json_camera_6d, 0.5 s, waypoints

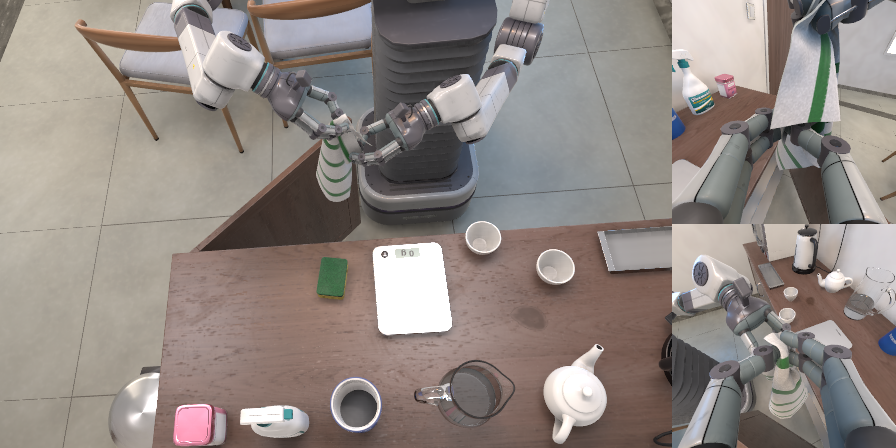R 8 -190 953, 83 43 36, -30 88 -37, 0, tips 0 -7 143, 12 4 145, -12 5 145. L 44 -144 1032, -87 49 12, -40 -82 41, 0, tips 0 5 146, 12 -4 148, -12 -2 147. Camera 1971, -8 -42 -91
{"right": {"position": [0.008, -0.190, 0.953], "rotation": [0.474, -0.200, -0.857, -0.301, 0.879, -0.371], "gripper": 0.000, "thumb": [0.000, -0.007, 0.143], "index": [0.012, 0.004, 0.145], "middle": [-0.012, 0.005, 0.145]}, "left": {"position": [0.044, -0.144, 1.032], "rotation": [-0.299, -0.306, -0.904, -0.402, -0.819, 0.410], "gripper": 0.000, "thumb": [0.000, 0.005, 0.146], "index": [0.012, -0.004, 0.148], "middle": [-0.012, -0.002, 0.147]}}

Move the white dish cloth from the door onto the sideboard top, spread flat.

{"right": {"position": [0.008, -0.190, 0.953], "rotation": [0.474, -0.201, -0.857, -0.300, 0.879, -0.372], "gripper": 0.015, "thumb": [0.000, -0.017, 0.145], "index": [0.012, 0.016, 0.147], "middle": [-0.012, 0.016, 0.147]}, "left": {"position": [0.045, -0.145, 1.031], "rotation": [-0.299, -0.306, -0.904, -0.402, -0.819, 0.410], "gripper": 0.000, "thumb": [0.000, -0.020, 0.131], "index": [0.012, 0.018, 0.136], "middle": [-0.012, 0.018, 0.136]}}
